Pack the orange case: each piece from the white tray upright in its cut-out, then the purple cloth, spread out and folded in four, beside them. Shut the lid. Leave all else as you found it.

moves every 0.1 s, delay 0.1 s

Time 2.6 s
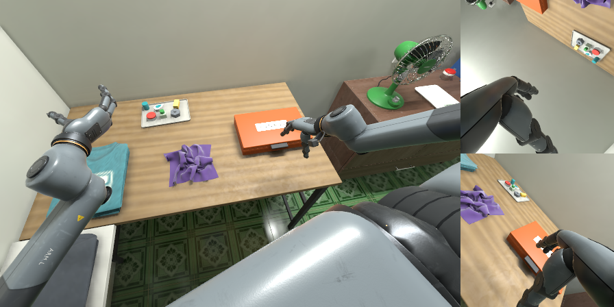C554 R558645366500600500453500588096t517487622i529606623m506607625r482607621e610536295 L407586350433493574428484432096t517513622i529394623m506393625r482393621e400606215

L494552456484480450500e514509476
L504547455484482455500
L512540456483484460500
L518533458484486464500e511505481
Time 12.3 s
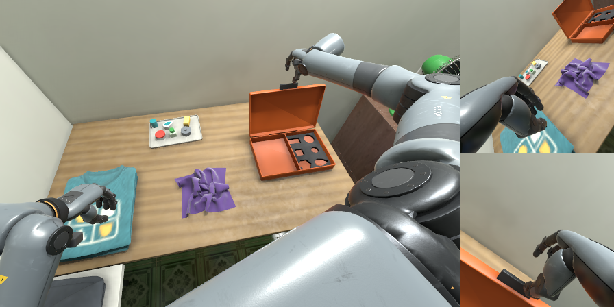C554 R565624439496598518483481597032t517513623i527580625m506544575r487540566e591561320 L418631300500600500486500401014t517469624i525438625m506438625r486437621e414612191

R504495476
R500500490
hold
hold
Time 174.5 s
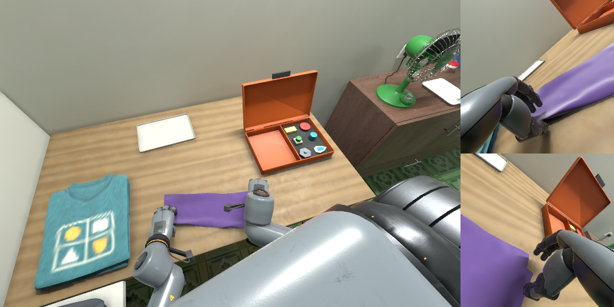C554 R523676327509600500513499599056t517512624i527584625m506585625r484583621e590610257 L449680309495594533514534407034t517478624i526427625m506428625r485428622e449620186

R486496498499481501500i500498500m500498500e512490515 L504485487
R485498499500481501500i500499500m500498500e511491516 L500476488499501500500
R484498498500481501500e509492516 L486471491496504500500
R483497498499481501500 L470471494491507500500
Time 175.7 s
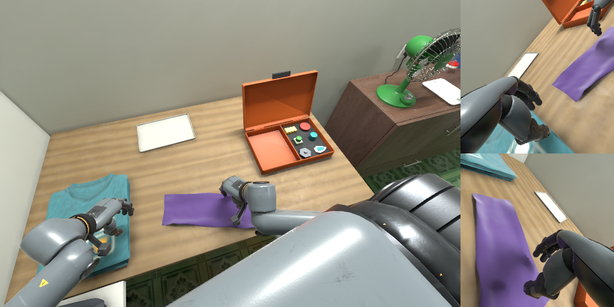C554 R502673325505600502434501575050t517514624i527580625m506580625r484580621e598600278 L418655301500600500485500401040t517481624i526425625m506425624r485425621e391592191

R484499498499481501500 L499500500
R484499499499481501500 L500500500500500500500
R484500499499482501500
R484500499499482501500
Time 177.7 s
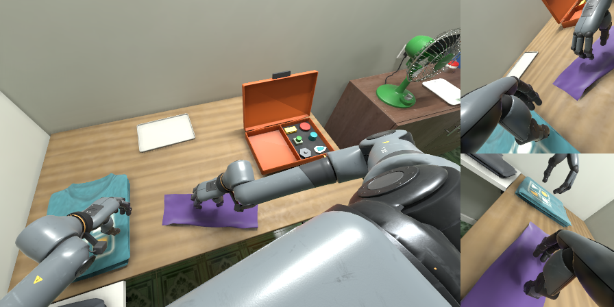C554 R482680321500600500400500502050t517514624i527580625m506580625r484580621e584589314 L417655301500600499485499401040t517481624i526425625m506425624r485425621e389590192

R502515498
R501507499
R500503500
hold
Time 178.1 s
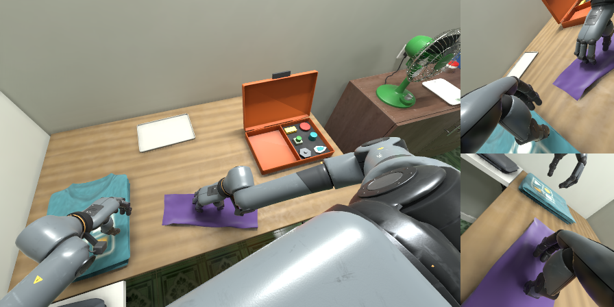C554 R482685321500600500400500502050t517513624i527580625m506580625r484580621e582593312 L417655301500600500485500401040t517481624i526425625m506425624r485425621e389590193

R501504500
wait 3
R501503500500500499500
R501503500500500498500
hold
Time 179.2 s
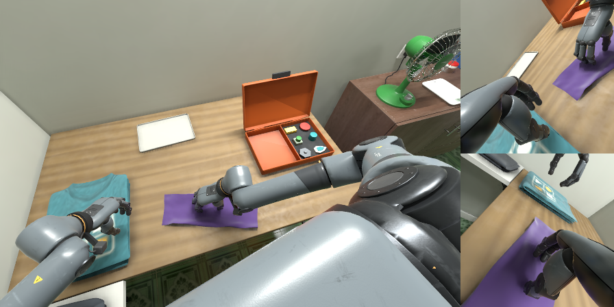C554 R482685321502600499400502502049t517514623i527579625m506580624r484580621e581593313 L417655301500600500485500401040t517481624i526425625m506425624r485425621e389590193

hold
Rt500499501
R501503500500500501500
R502503500500500502500
hold
R501504500
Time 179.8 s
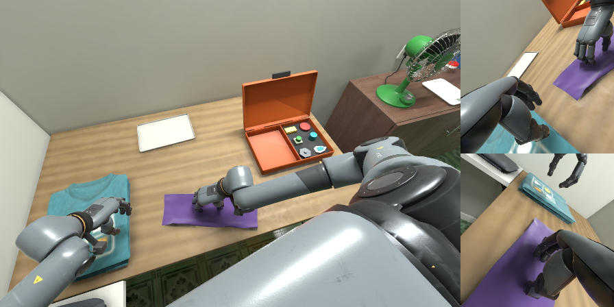C554 R482685321500600499400500502049t517514624i527580625m506580625r484580621e582593312 L417655301500600500485500401040t517481624i526425625m506425624r485425621e389590193

R501504500
hold
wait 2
R501504500500500499500
hold
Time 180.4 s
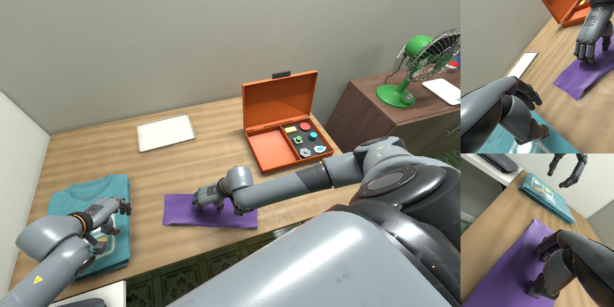C554 R482685321500600500400501502050t517514624i527580625m506580625r484580621e582593313 L417655301500600500485500401040t517481624i526425625m506425624r485425621e389590193

R501503500500500499500t499499500
R502503500
hold
hold
Rt500503500i500497500m500497500r500497500
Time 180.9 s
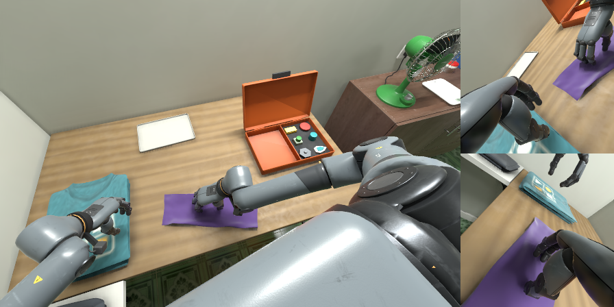C554 R482685321502600500400502502050t517514624i527580625m506580624r484580621e582593313 L417655301500600500485500401040t517481624i526425625m506425624r485425621e389590193

Rt500505500i500495500m500495500r500495500
hold
Rt500505500i500495500m500495500r500496500
Ri500495500m500495500r500496500
Rt500505500i500495500m500495500r500496500
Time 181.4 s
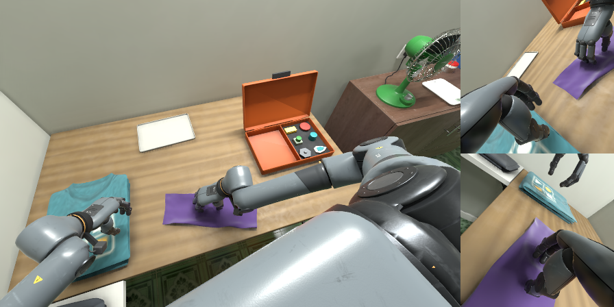C554 R482685321502600500400502502043t517516624i526576625m506575624r485575621e581593313 L417655301500600500485500401040t517481624i526425625m506425624r485425621e389590193

Rt500505500i499495500m500495500r500496500
Rt500505500i499494500m500495500r500496500
Rt500506500i499494500m500495500r500496500
Rt501506500i499494500m500495500r500496500
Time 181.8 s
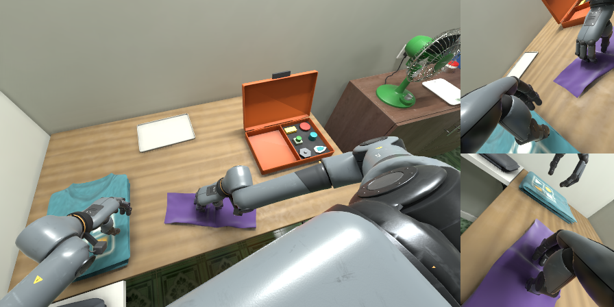C554 R482685321502600500400502502034t516520624i526571625m506569625r485570621e581593313 L417655301500600500485500401040t517481624i526425625m506425624r485425621e389590193

Rt501507500i499494500m500495500r500496500
Rt501507500i499494500m500495500r500496500
Rt500507499i499493499m500495500r500496500
Rt500507499i499493499m500495500r500496500
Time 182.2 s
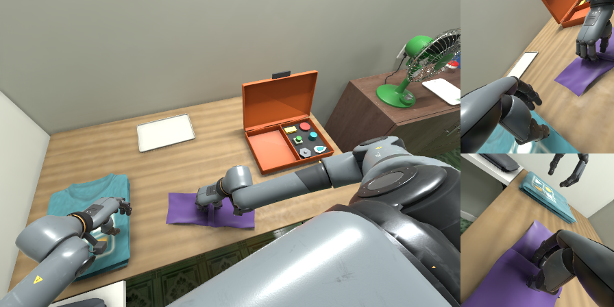C554 R482685321502600500400502502022t517525624i525564625m506562625r486565621e581593313 L417655301500600500485500401040t517481624i526425625m506425624r485425621e389590193

Rt500507500i499494500m500495500r500496500
Ri500495500m500495500r500496500
Rt500507500i499494500m500495500r500496500
Rt501503499i499493500m500495500r500496500
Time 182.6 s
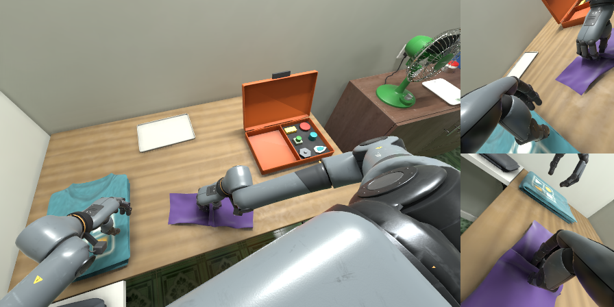C554 R482685321502600500400502502011t516530624i524557625m506556625r486560621e581593313 L417655301500600500485500401040t517481624i526425625m506425624r485425621e389590193

Ri499493499m500494500r500496500
Ri499492498m500494499r500496500
Rt501508499i500495499m500498499r501494500
Rt501515497i499494498m500498498r501492500
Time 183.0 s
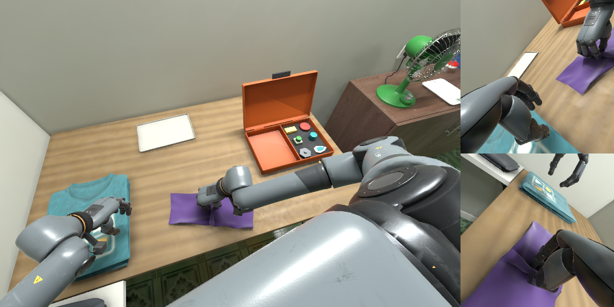C554 R482685321502600500400502502007t516529624i524552625m506552625r487556621e581593313 L417655301500600500485500401040t517481624i526425625m506425624r485425621e389590193

Rt502521494i499490496m500496497
Rt502522494i499489496m500495498
R500501500t503519494
R500491500i499491496
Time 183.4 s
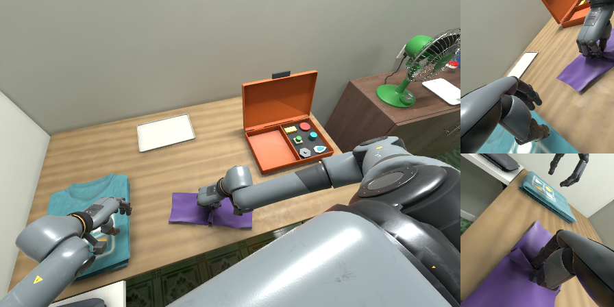C554 R482685321502600500400502502000t515533624i524549624m506550624r487548621e581593313 L417655301500600500485500401040t517481624i526425625m506425624r485425621e389590193

R500478500t503519494i499490496m500495498
R501466500
R501460500500500501500
R501457500
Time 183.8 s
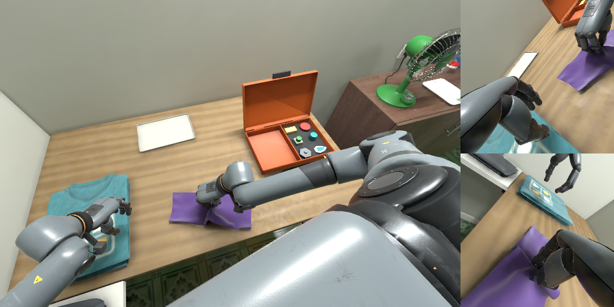C554 R483676320502600500400502502000t516535624i524550625m506550625r487547621e585588314 L417655301500600499485499401040t517481624i526425625m506425624r485425621e389590192

R501457499
R500457500
R500457501
R500458500499500501500
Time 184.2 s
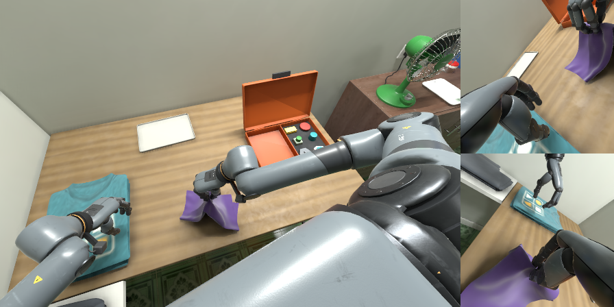C554 R483658320501600500400501502000t516534624i524550625m506550625r487547621e589578317 L417655301500600499485499401040t517481624i526425625m506425624r485425621e389590192

R500459500
R501464500
R501473500
R500486500
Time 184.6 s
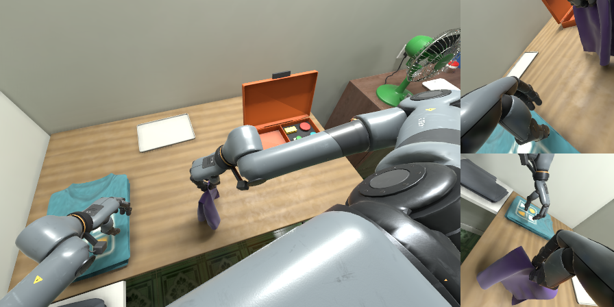C554 R483640320500600500400500502000t516534624i524550625m506550625r487547621e592566319 L417655301500600499485499401040t517481624i526425625m506425624r485425621e389590192

R499495500
R500500500
hold
L500500500
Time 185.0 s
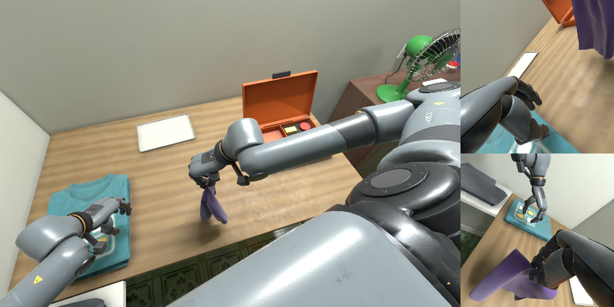C554 R483637320500600499400500502000t516534624i524550625m506550625r487547621e593564319 L417655301500600499485499401040t517481624i526425625m506425624r485425621e389590192

hold
hold
hold
hold
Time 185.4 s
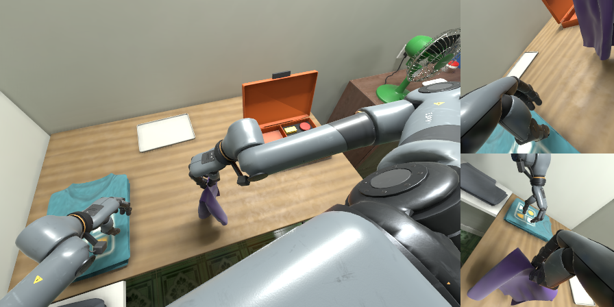C554 R483637320500600499400500502000t516534624i524550625m506550625r487547621e593564319 L417655301500600499485499401040t517481624i526425625m506425624r485425621e389590192

hold
hold
hold
hold
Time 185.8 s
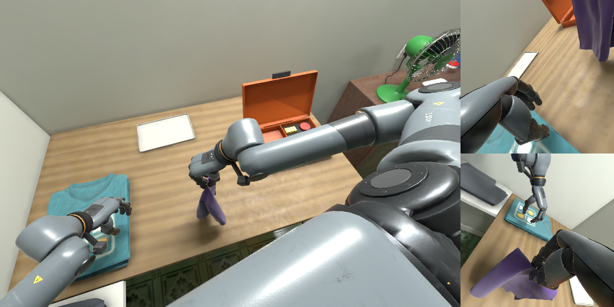C554 R483637320500600499400500502000t516534624i524550625m506550625r487547621e593564319 L417655301500600499485499401040t517481624i526425625m506425624r485425621e389590192

hold
hold
hold
hold
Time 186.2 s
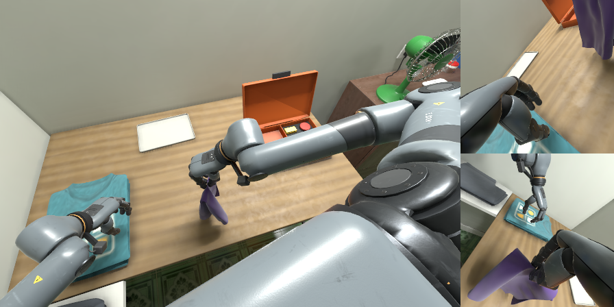C554 R483637320500600499400500502000t516534624i524550625m506550625r487547621e593564319 L417655301500600499485499401040t517481624i526425625m506425624r485425621e389590192

hold
hold
hold
hold
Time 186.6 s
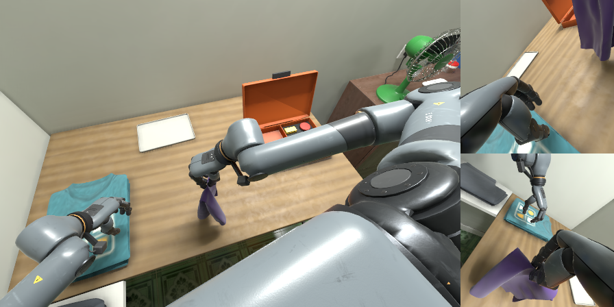C554 R483637320500600499400500502000t516534624i524550625m506550625r487547621e593564319 L417655301500600499485499401040t517481624i526425625m506425624r485425621e389590192

hold
hold
hold
hold
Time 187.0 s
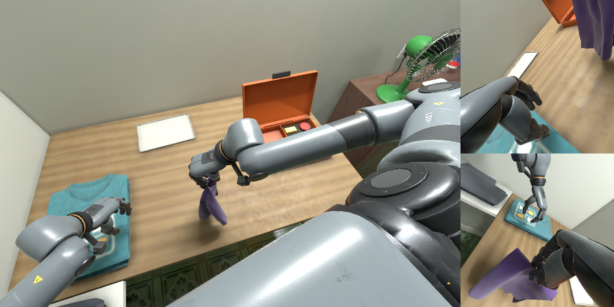C554 R483637320500600499400500502000t516534624i524550625m506550625r487547621e593564319 L417655301500600499485499401040t517481624i526425625m506425624r485425621e389590192

hold
R506498512500505500500
R513495525500511500500
R518494536500514500500
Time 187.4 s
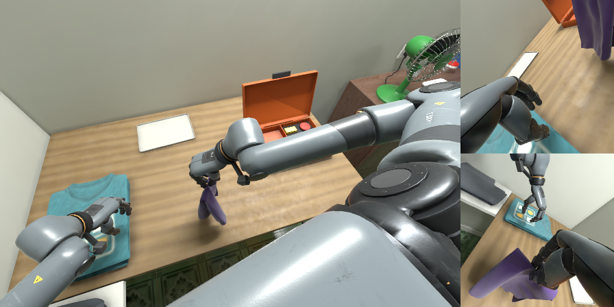C554 R483637321500600499400500502000t516534624i524550625m506550625r487547621e593563319 L417655301500600499485499401040t517481624i526425625m506425624r485425621e389590192

R521493542500516500500
R523492545500518500500
R523492545500518500500
R522492545501518500500
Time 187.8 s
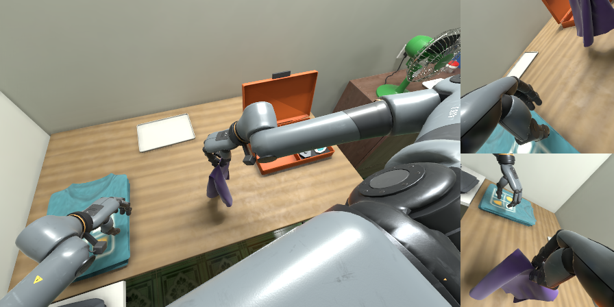C554 R491634337500600499403501525000t515534624i524550625m506550625r487547621e598556315 L417655301500600499485499401040t517481624i526425625m506425624r485425621e389590192

R522492545501518500500
R525493543500518500500
R527494540500518500500
R530495537500518500500
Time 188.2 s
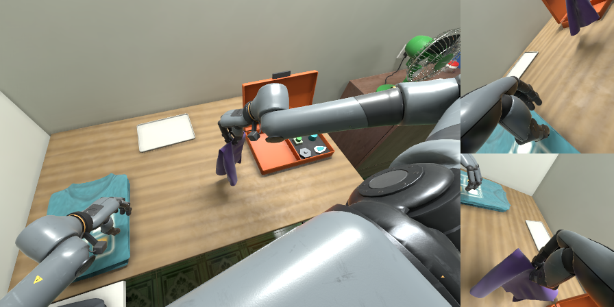C554 R501631357500600500413500550000t515534624i524550625m506550625r487547621e600551313 L417655301500600499485499401040t517481624i526425625m506425624r485425621e389590192

R533496534500518500500e503487495
R537498529501518500500
R540499525501518500500
R543501519500518500500
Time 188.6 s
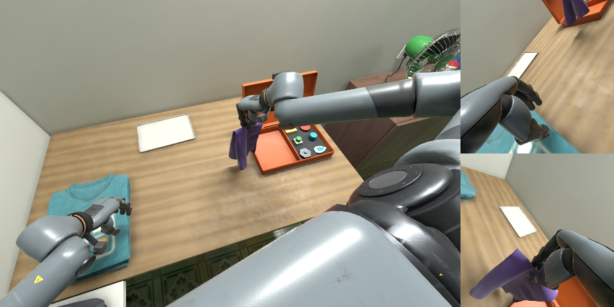C554 R515629372500600499430500572000t515534624i524550625m506550625r487547621e602546310 L417655301500600499485499401040t517481624i526425625m506425624r485425621e389590192

R546501517500518500500
R548502515500518500500
R547502515500517500500
R541503512500514499500
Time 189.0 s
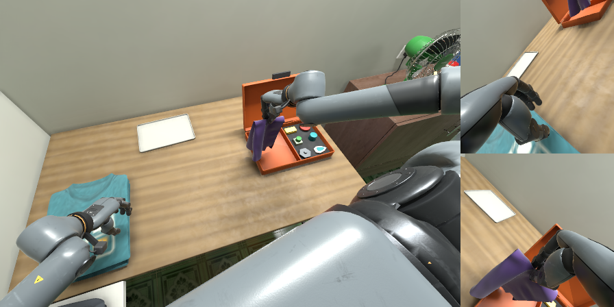C554 R536630382500600500455500589000t515535624i524550625m506551625r487547621e605539305 L417655301500600499485499401040t517481624i526425625m506425624r485425621e389590192

R532502509500512499500
R518501505500507500500
R506500502
hold
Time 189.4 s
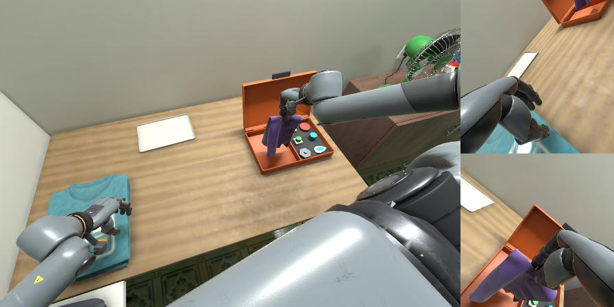C554 R550630386500600500471500596000t515535624i524550625m506551625r487547621e605535303 L417655301500600499485499401040t517481624i526425625m506425624r485425621e389590192

hold
hold
hold
hold
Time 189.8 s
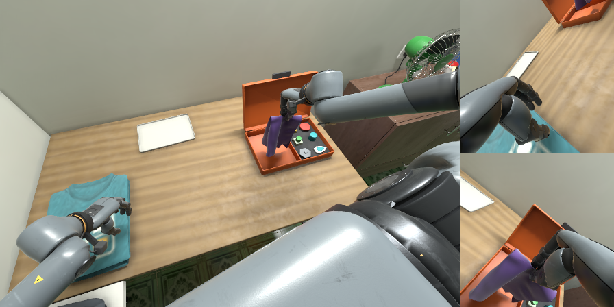C554 R550630386500600500471500596000t515535624i524550625m506551625r487547621e605535303 L417655301500600499485499401040t517481624i526425625m506425624r485425621e389590192

hold
hold
hold
hold
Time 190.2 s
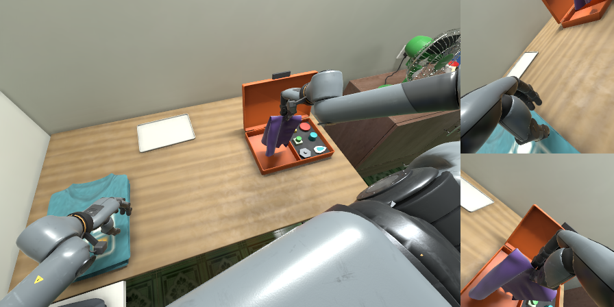C554 R550630386500600500471500596000t515535624i524550625m506551625r487547621e605535303 L417655301500600499485499401040t517481624i526425625m506425624r485425621e389590192

hold
hold
hold
hold
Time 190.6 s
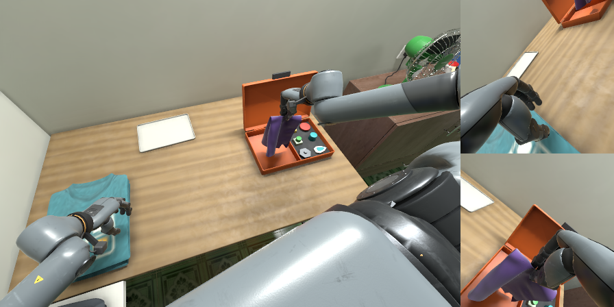C554 R550630386500600500471500596000t515535624i524550625m506551625r487547621e605535303 L417655301500600499485499401040t517481624i526425625m506425624r485425621e389590192

hold
hold
hold
hold
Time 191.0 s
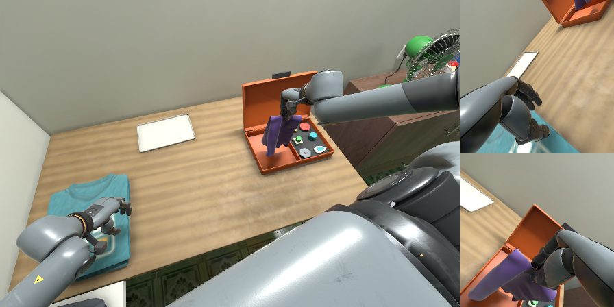C554 R550630386500600500471500596000t515535624i524550625m506551625r487547621e605535303 L417655301500600499485499401040t517481624i526425625m506425624r485425621e389590192

hold
R500514496
R500529493500501500500
R501535486499501500500
R503532480
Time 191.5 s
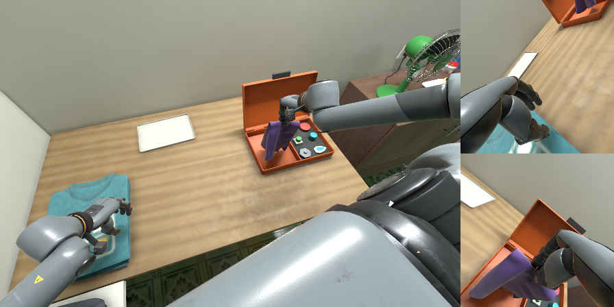C554 R550638384500600500472500596000t515535624i524550625m506551625r487547621e606539304 L417655301500600499485499401040t517481624i526425625m506425624r485425621e390590193

R508521471
R511509463
R511504461
R509505468
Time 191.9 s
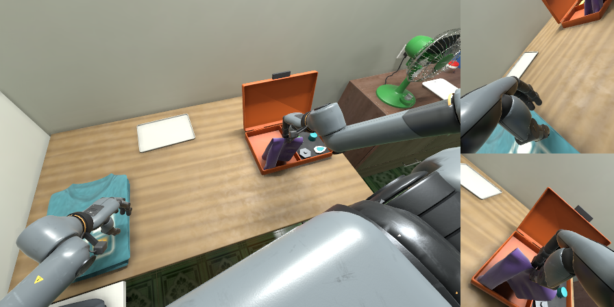C554 R553646371500600501472499596000t515535624i524550625m506551625r487547621e607539301 L417655301500600499485499401040t517481624i526425625m506425624r485425621e389590192

R500507498500500500500e500504502
R491510529501500501500e502531507
R486513542502500501500
R488517541502500500500
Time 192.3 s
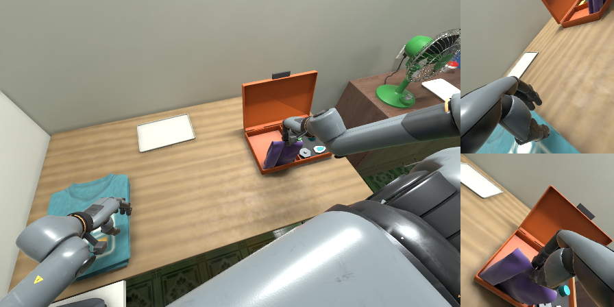C554 R553648372499600502472498596000t515535624i524550625m506551625r487547621e608541302 L417655302500600500485500401040t517481624i526425625m506425624r485425621e389590193

R488519539503500500500
R488523536503500501500
R489528533503500501500
R491533530503500500500
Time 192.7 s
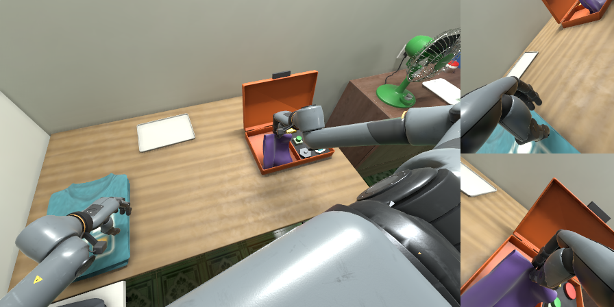C554 R548658390498600505472495596000t515535624i524550625m506551625r487547621e604559308 L417655301500600500485500401040t517481624i526425625m506425624r485425621e389590193

R493537525503501500500
R494540520503501500500
R496538514503500501500
R497532509
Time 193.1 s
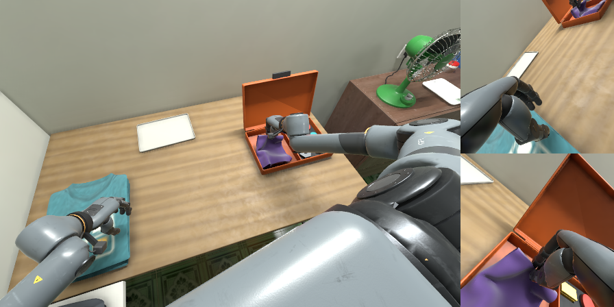C554 R545672399498600508473492596000t515535624i524550625m506551625r487547621e595578311 L417655301500600499485499401040t517481624i526425625m506425624r485425621e389590192

R500519504
hold
hold
R500501499
